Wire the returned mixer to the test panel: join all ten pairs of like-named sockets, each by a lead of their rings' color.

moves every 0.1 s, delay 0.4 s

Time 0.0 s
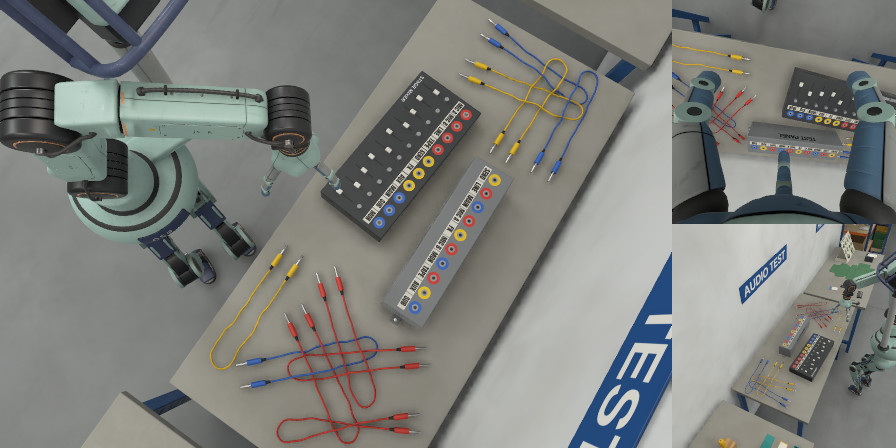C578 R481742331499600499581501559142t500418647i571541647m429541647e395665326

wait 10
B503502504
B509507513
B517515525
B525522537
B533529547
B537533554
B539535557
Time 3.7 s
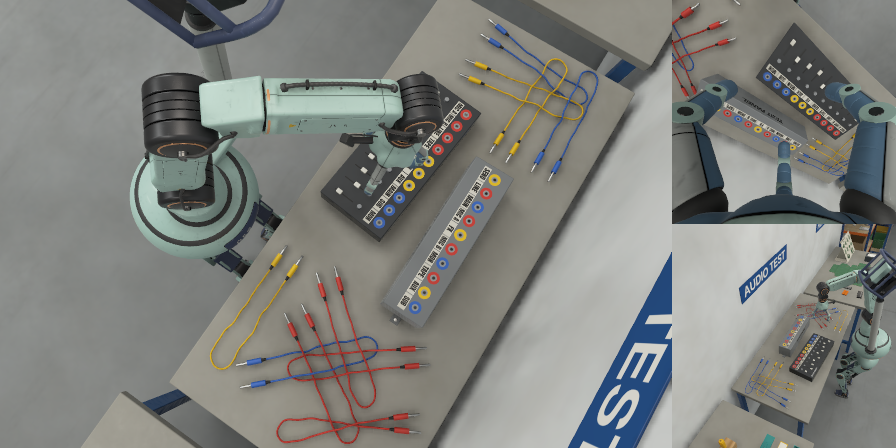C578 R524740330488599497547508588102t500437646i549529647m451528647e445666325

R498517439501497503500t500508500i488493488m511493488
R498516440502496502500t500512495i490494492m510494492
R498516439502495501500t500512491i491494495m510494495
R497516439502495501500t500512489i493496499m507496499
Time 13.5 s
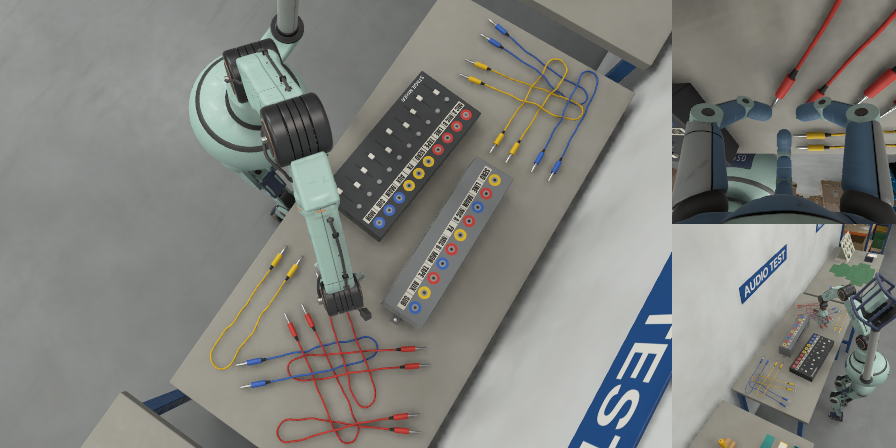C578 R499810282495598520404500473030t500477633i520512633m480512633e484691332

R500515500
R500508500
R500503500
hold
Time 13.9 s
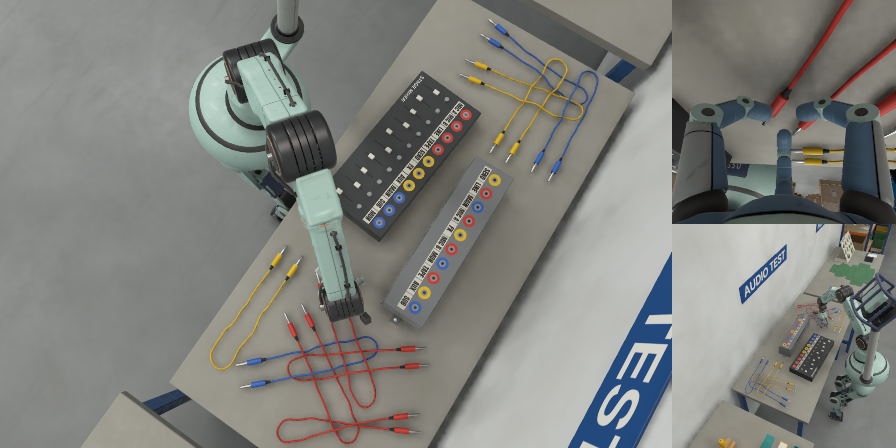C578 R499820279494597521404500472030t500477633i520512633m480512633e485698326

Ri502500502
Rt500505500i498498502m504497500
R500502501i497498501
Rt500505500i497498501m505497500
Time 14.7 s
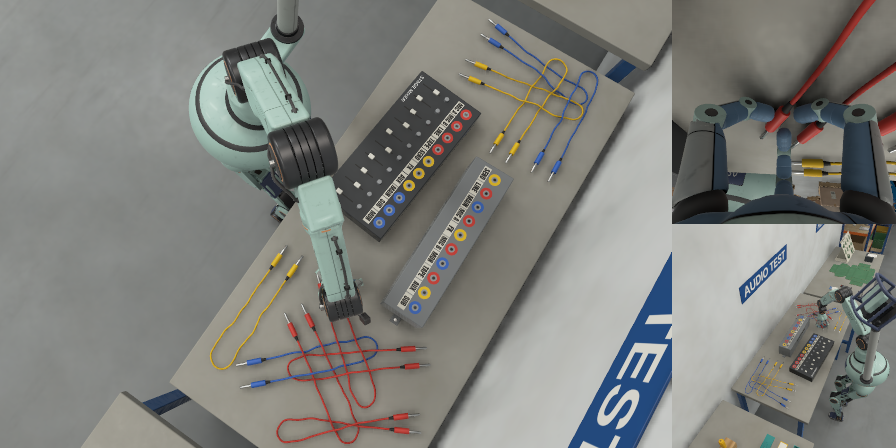C578 R499824279494598520404500472023t500480633i516510631m483510633e486700325

Rt500514491i486491489m516491486
Rt500515490i485490488m516489486
Rt500516490i488489491m512488489
Rm509487491
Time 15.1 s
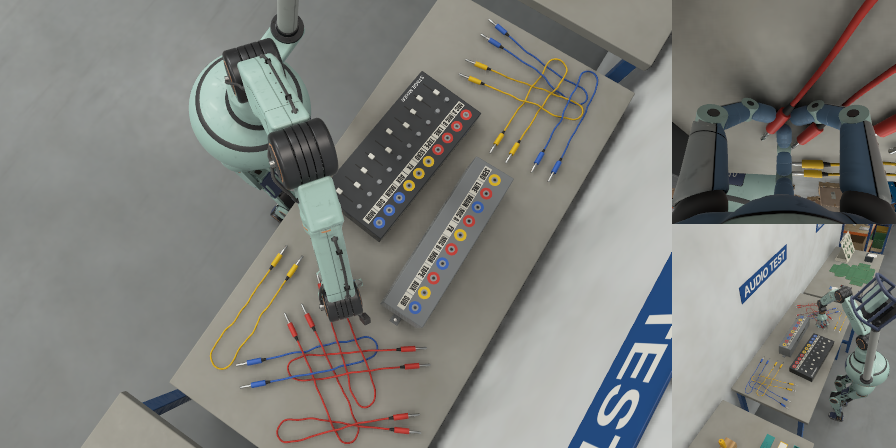C578 R499824279494598520404500472017t500481633i513508631m487508633e486701324

Ri490488491
Rm509486489
hold
hold
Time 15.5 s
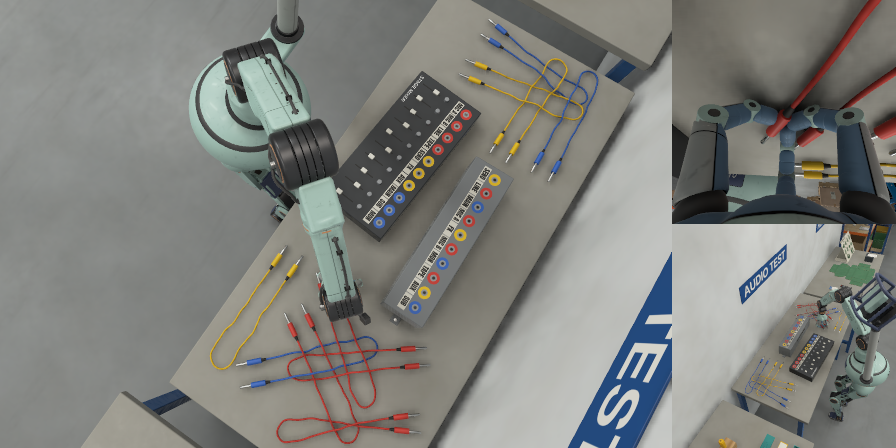C578 R499825279494598520404500472009t500484631i507508628m494508629e486701324

R501485502501500499500i490487489m508486489
R504467502501498498500
R509452503501494494500t500512493i495489493m503488494
R516445506502490489500
R524446509502485484500t500514492i494488492m504487493
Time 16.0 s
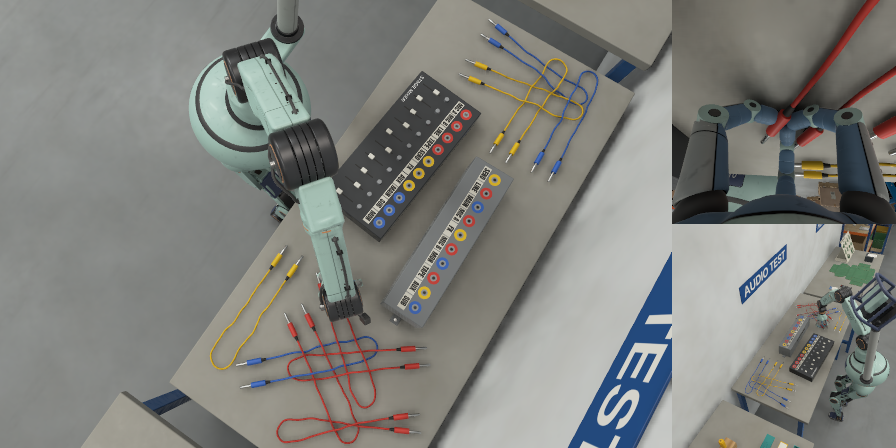C578 R499824279494598520404500472008t500484631i507508629m495508630e486701324

R530450510501481479500t500516489i492487490m506486491
R534457511500478476500i491487489m506485490
R535463511499477475500
R534470510498478475500i492487489
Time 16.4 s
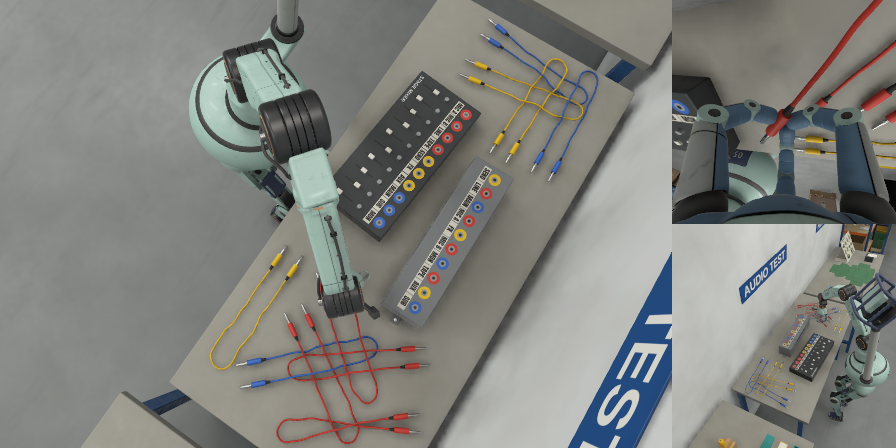C578 R505803281503598522409512461008t500484632i507507629m494507630e483690332

R535473509497478474500
R534478509496479474500
R535481509495480473500m505484491
R535485510494481472500
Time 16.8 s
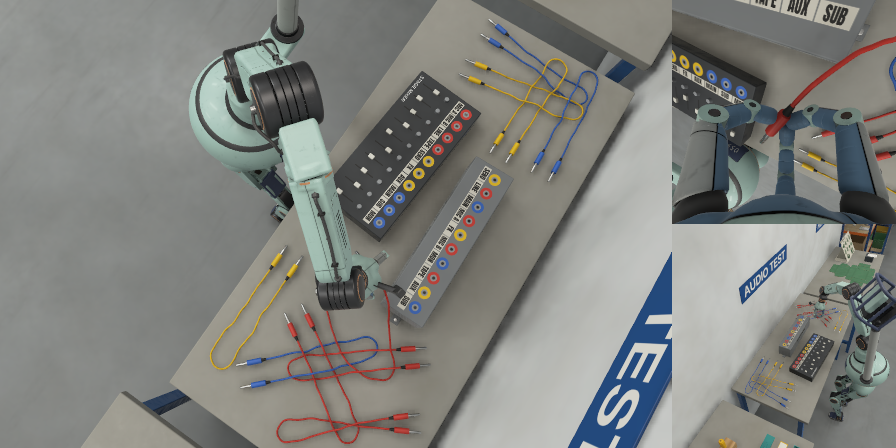C578 R520785286529592527435539435008t500484632i507507629m494507630e480683340

R534489509494482472500
R534492509492482472500i493486490m504484492
R535493508491484471500
R534495508490487471500
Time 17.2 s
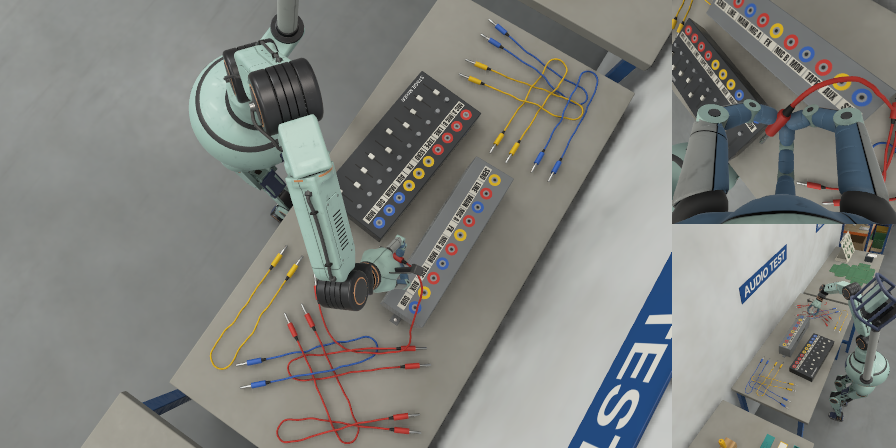C578 R536775291553578534477552418008t500484632i507507629m494507630e480682341

R534496508489488470500
R533497508488490470500
R532502507487493471500i494486490m503484492
R528515505487496475500
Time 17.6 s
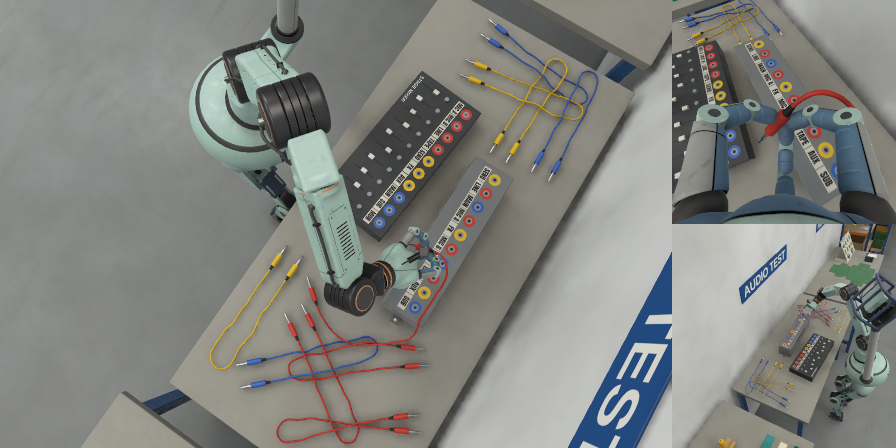C578 R552770295572555542520542412008t500483632i507507629m494507631e483686337

R523528504489497479500
R513530502493499487500t500518490i487489488m515489485
R505526501497500494500
R500515502t500515492i491491491m512491489
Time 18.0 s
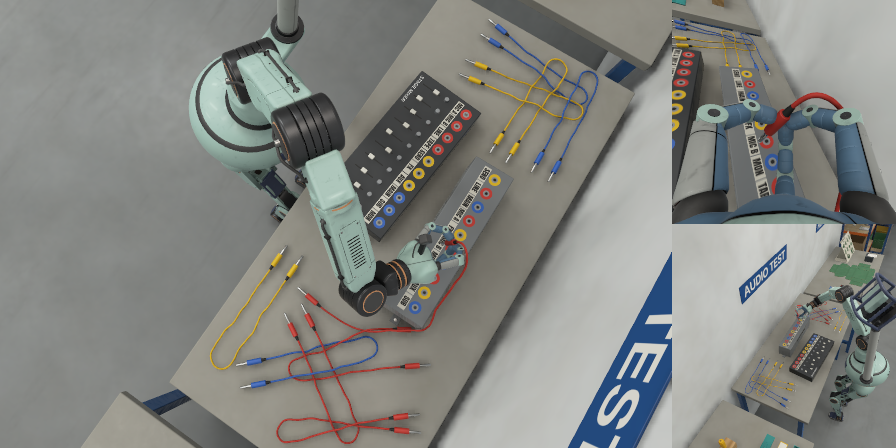C578 R567770299584529545544511411008t500483632i507507629m493506631e488693332

Rt500513492i492491492m510490490
hold
hold
hold
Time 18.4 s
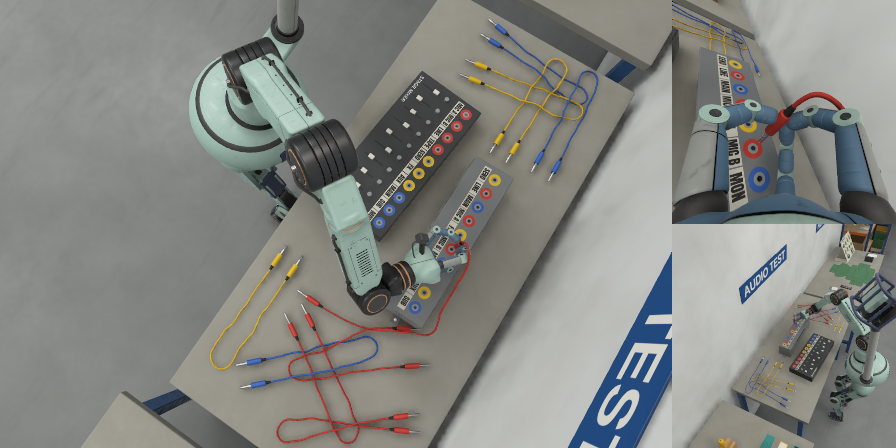C578 R572781300587518545546496412008t500484632i506508630m494507631e494705325

hold
hold
hold
hold
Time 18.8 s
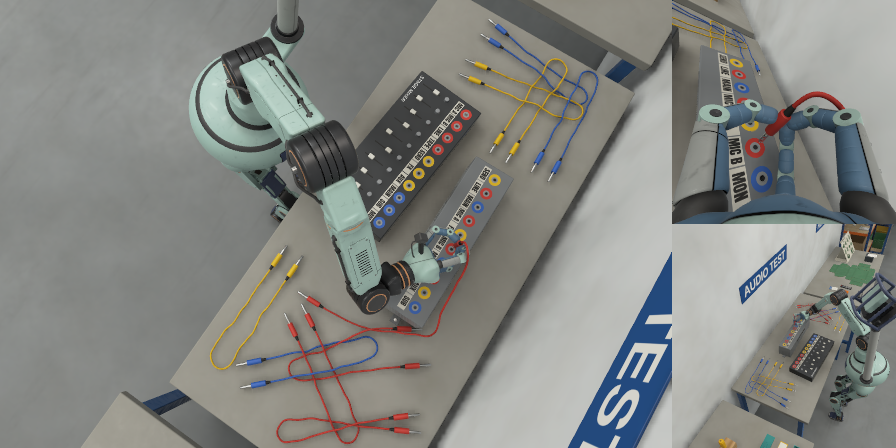C578 R572781300587518545546496411008t500484632i506508630m494508631e494705325

hold
hold
hold
hold
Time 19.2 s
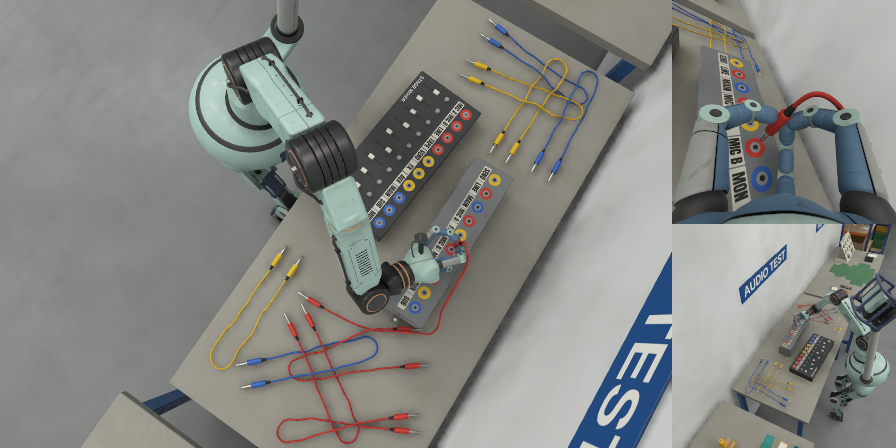C578 R572781300587518545546496411008t500484632i506508630m494508631e494705325

hold
hold
R501501500499500500500
R501503501498500501500
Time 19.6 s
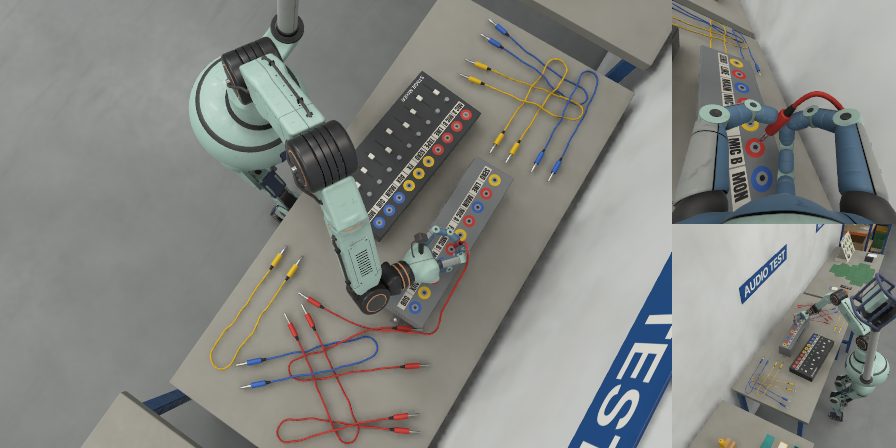C578 R572781300587518545546496411008t500484632i506508630m494508631e494705325

R501505501497500501500
R501505501496500501500
R501505502496500501500
R500505502497500501500
R500506501
R500506499
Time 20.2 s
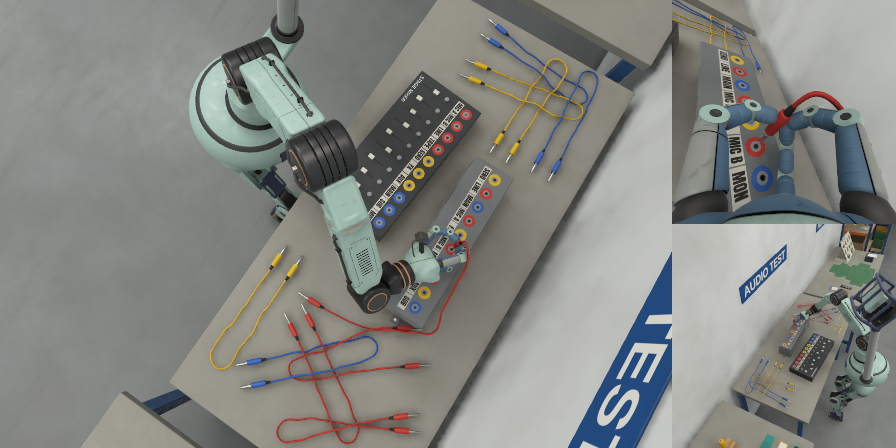C578 R572783300587520545546494412008t500484632i506508630m494508631e494705325

R500505499
R500505500
R500505500
R500506499
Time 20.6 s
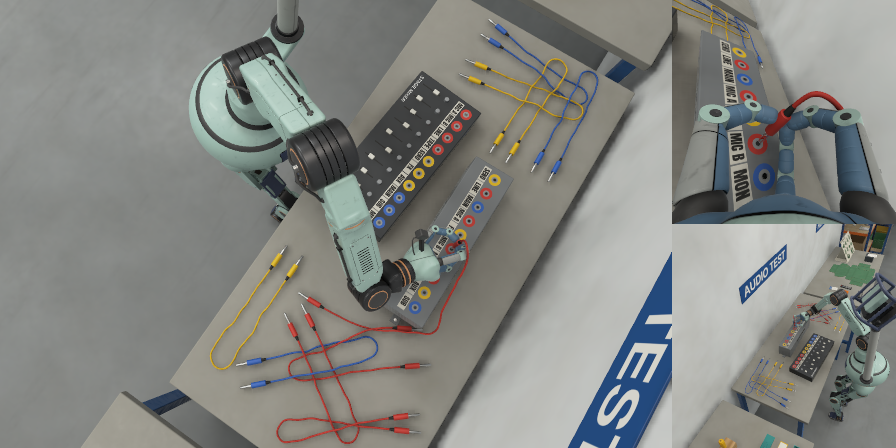C578 R572785301587523544547491412008t500484632i506508630m494508631e495705326

R499506499
R499504500
hold
Rt500514492i491490491m511490489
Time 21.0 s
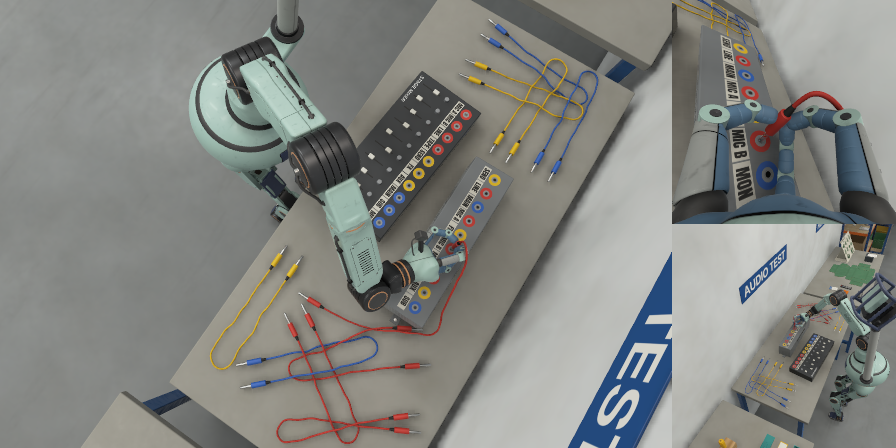C578 R572787301587523544547491412008t500484632i506508630m494508631e495707325

Rt500516490i489489489m513488487
Rt500518488i486487486m515487484
R500501500497500505500t500521484i482485480m520484477
R501501500494500513500t500522483i481484478m521484476
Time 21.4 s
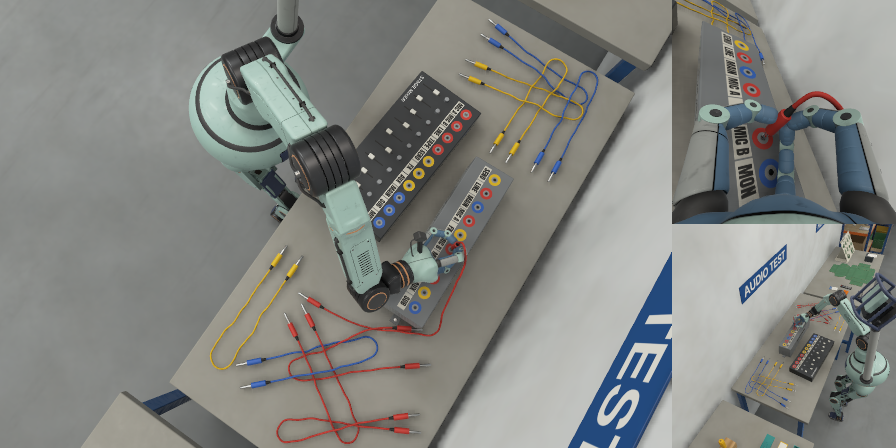C578 R572789301587523544547491412008t500484632i506508630m494508631e495708324

R501501500492500517500
R500502500491500518500i480484478
R499503499491500519500
R499505498490500520500
R500509498491500518500
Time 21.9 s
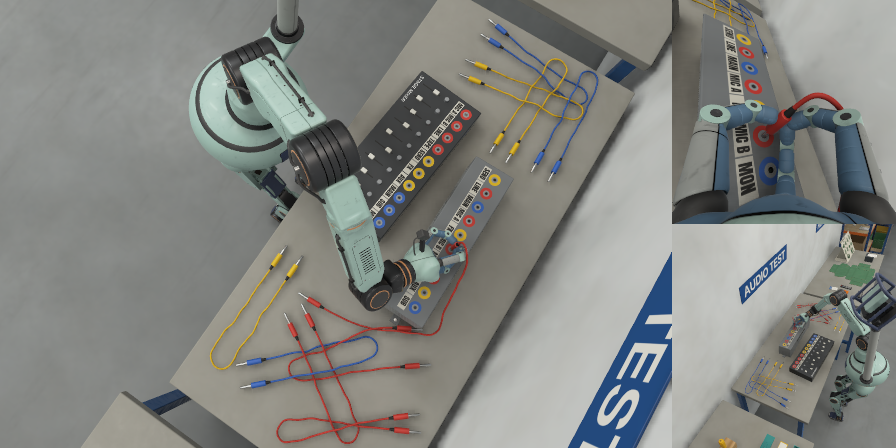C578 R572789301585532543547491412008t500485632i507509630m494508631e495704326

R500513499492500515500
R500515500495500511500t500523484i479483477
R500518500m520483476
R501514500t500523483
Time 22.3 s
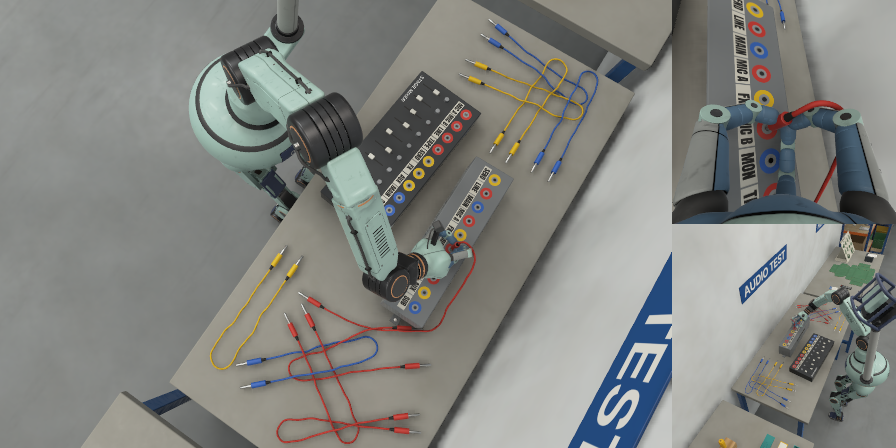C578 R572791300572559537550493414008t500485632i507509631m496508631e495696334

hold
hold
hold
R499504500t500522484i479484478m519483477
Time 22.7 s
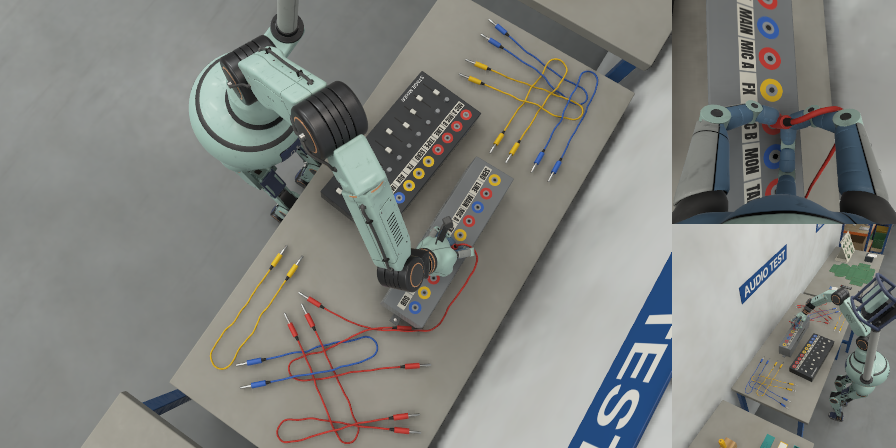C578 R571796300562571532551494414008t500486632i507509631m496508631e497695337

R498501500t500513490i488489487m510488486
R498500500t500500498i503498498m495497498
R497498499t500491501i512504501m485503501
R492485495t500491501i514504502m483503502
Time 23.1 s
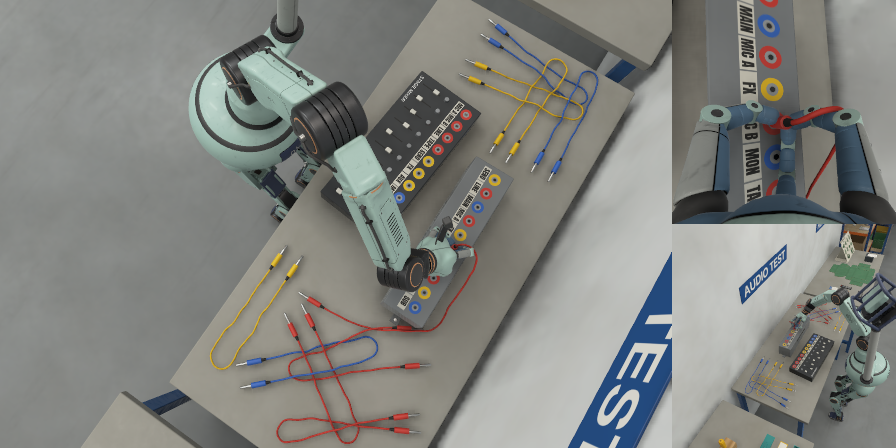C578 R571796300563571531550494414008t500486632i507509630m496508631e497695337

R485469490t500492501i514504503m485504502
R478457487499501500500t500498500i511502502m493502501
R473450486498502501500i508501502m499500501
R468448487498503504500i504500501m502499500
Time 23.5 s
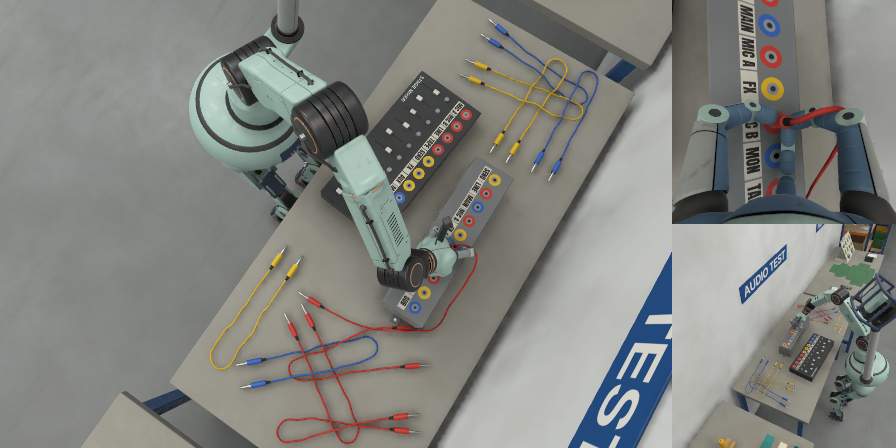C578 R571796300562572531551494414014t500483632i510510630m491510631e497694337

R464452487498505507500i498499500
R459460486498510511500i496499500
R453471485498514515500
R452499484501517518500i497499500
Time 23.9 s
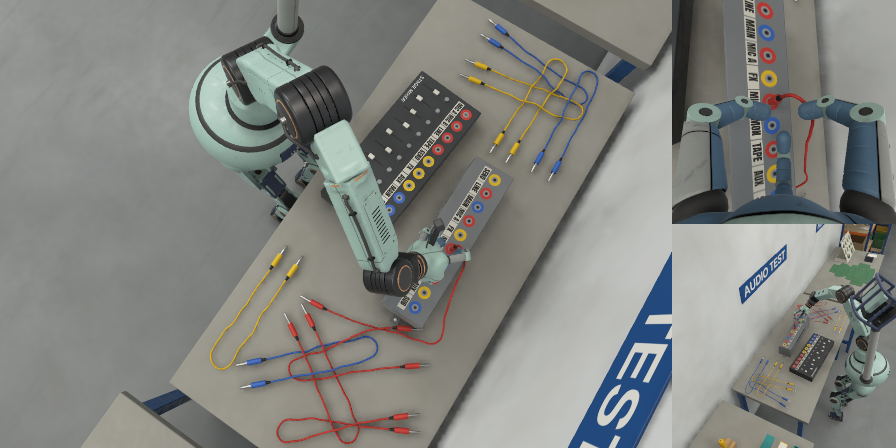C578 R562778294562573529549493413035t500476633i524513633m478512633e489686341

R454524483505518520500
R459541483507517520500
R461547485507516520500
R461547489507515519500
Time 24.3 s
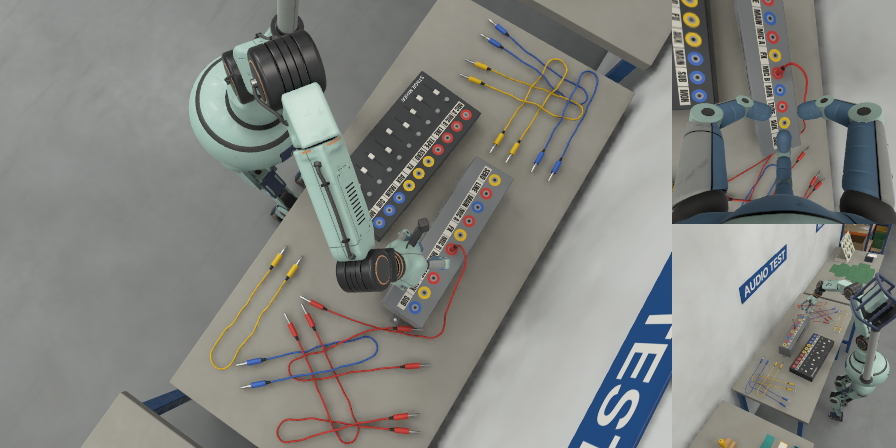C578 R544761288554582518537496407032t500476633i522512633m480512633e480676351

R459546489506516519500
R456541487503517520500
R453537486501517521500
R451532485499518520500
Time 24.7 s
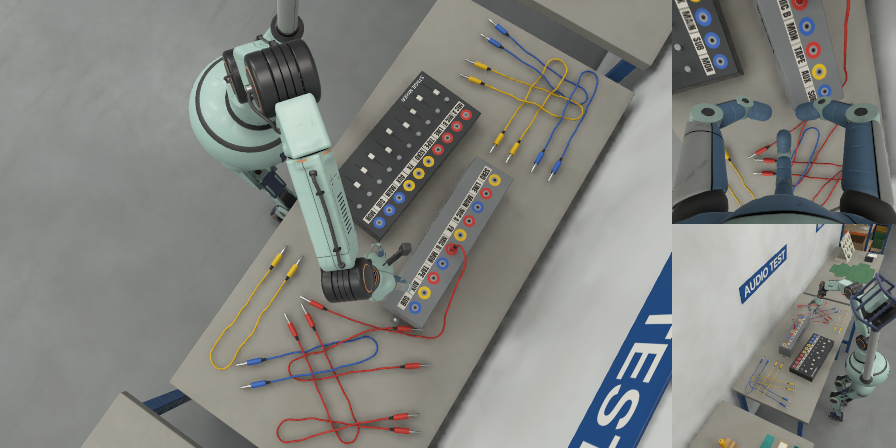C578 R525776281532594514511511401031t500477633i520511633m480512633e479679346

R451529484497518520500
R455530485496515518500
R464530488496512514500
R478527493497507509500
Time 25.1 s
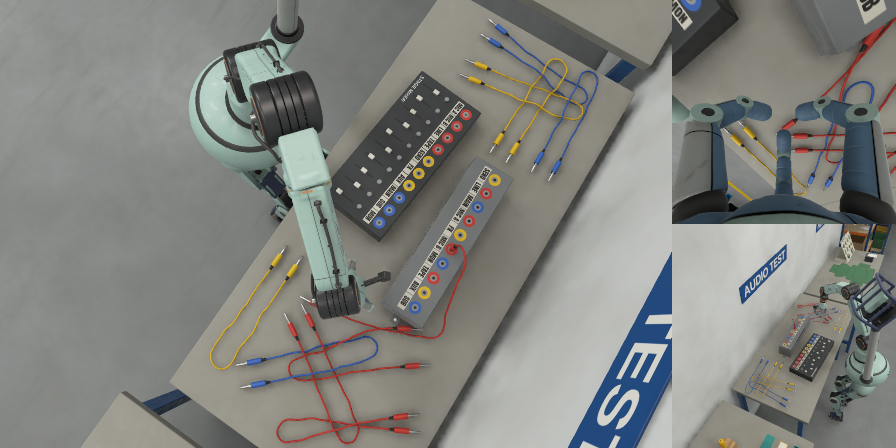C578 R504794275507599514482516403031t500477633i520511633m480512633e480686337

R490522497498503505500
R497513499
hold
R500500500500500500500
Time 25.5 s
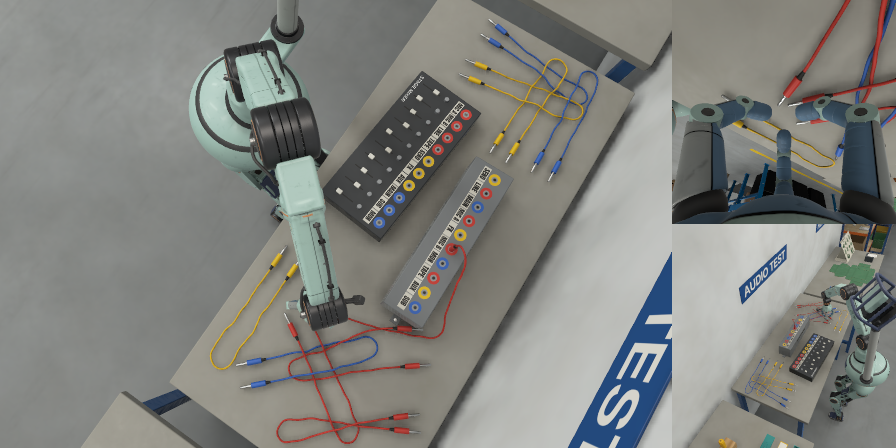C578 R485807268485598511458503410031t500477633i520511633m480512633e479692329

hold
R501501500
R506507498500499504500
R510514496499499509500
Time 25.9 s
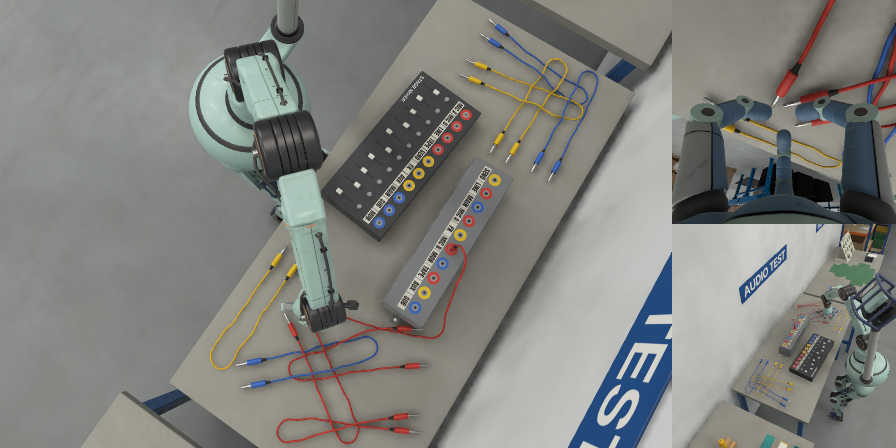C578 R482813267481598509455500411031t500477633i520511633m480512633e480695326

R510520496499499510500
R507522497500499507500
R503520498500499504500
R500515500
R500507500
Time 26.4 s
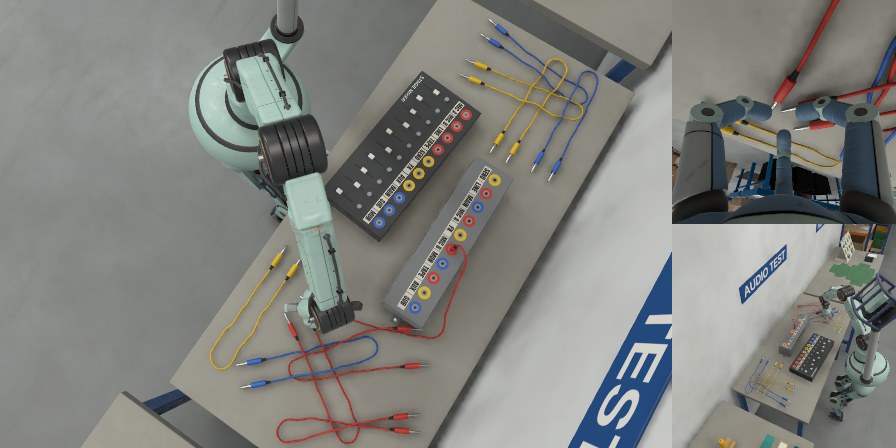C578 R484816266475596509456497410031t500477633i520511633m480512633e483699325

hold
R499504501i504501503
Ri505501503
Rt500505500i500498503m504498500
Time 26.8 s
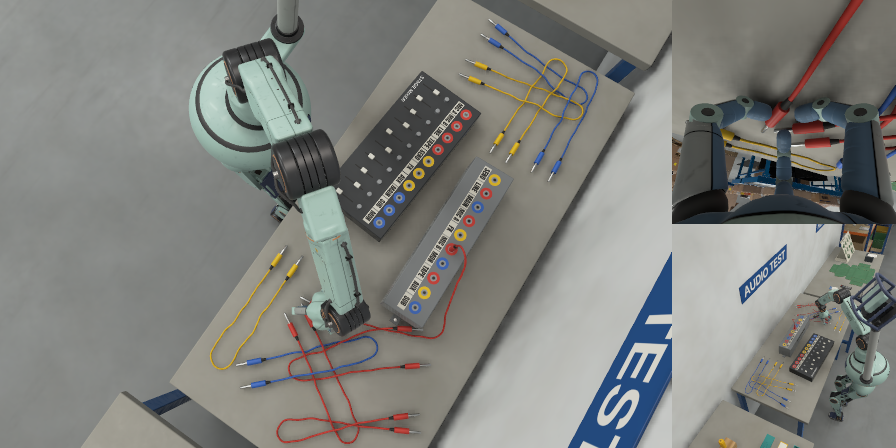C578 R486823265468594508457493410029t500477633i518511631m480512633e487705321

R499503501i499498503
Rt500505500m504497500
Rt500504500i499498502m504497500
R499504501t500501500i498498502m504497500
Rt500499500i502500502m505497500
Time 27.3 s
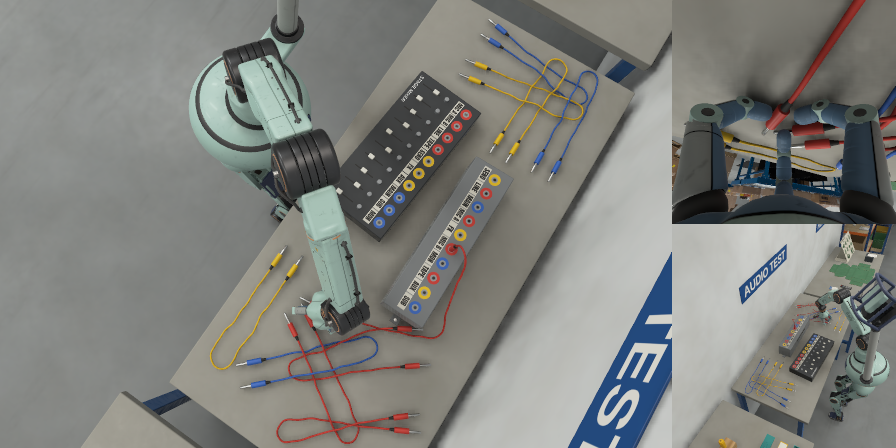C578 R486824265468595507457492410027t500478633i517511630m481511633e487705321

R499505501m505497500
Rt500499500m505496499
Rt500503499i499498500m504497497
Rt500509495i492494495m511493490
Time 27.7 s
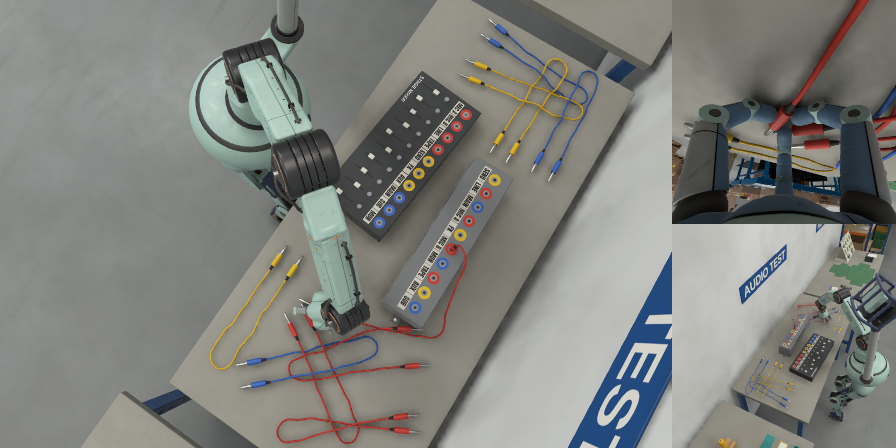C578 R486824265468595507457493410018t500482633i513509631m485509633e487705321

Rt500515491i485490489m517489484
Rt500515490i485489487m516488483
Rt500515491i488489490m512487487
hold
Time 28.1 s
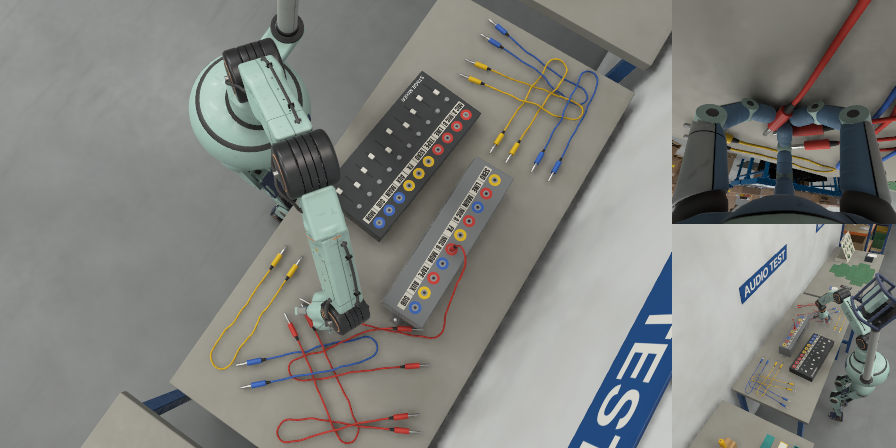C578 R486824265468595507458492410016t500481632i512509630m489507634e487705321

Ri488488489
R499500501t500515491m511486487
R501486500501500499500
R506469496500500497500
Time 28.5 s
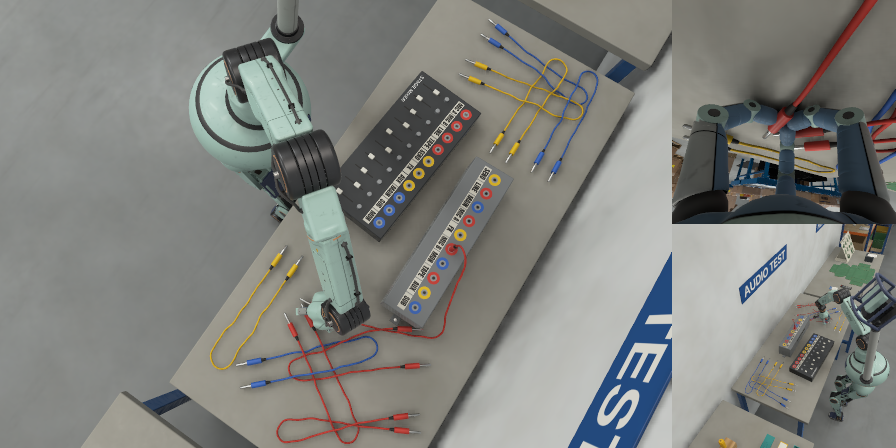C578 R486824265468595507458492410009t500484631i508508629m495508630e487705321

R520458487499498491500t500512494i492490492m507487492
R533458478498496485500t500511494i494490493m505488493
R541462471497494481500t500513492i492489491m507487491
R543467469496493479500t500515491i490488489m509486489
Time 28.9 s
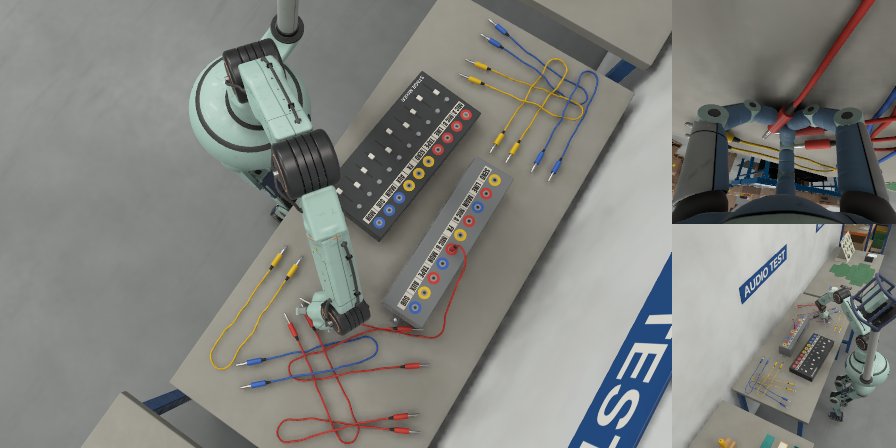C578 R486822265469595507457493410008t500484631i508508629m495508631e487704322

R545467472495491477500t500516489i488487487m510485487
R548464477495489476500
R547462491496488475500t500515490i489487487
R546460506497487474500
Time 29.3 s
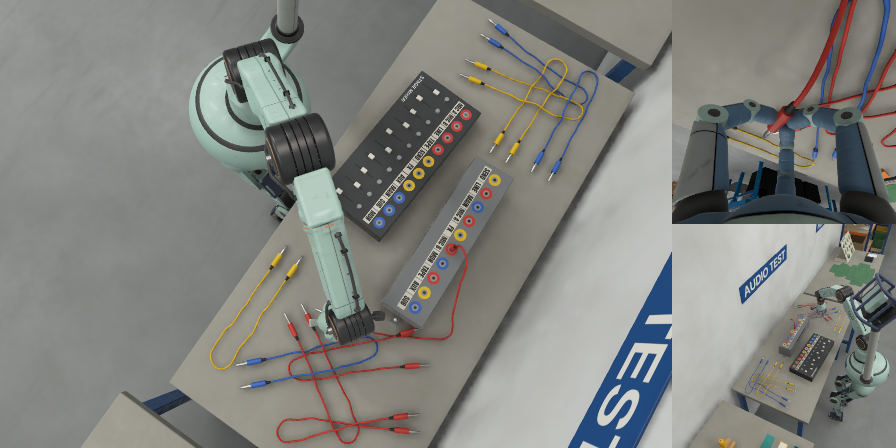C578 R499805256488599503462498408008t500483632i508507630m495507631e484698326

R540463524498487476500
R535466539500488477500m509484488
R529470549502490479500
R525474553502491482500
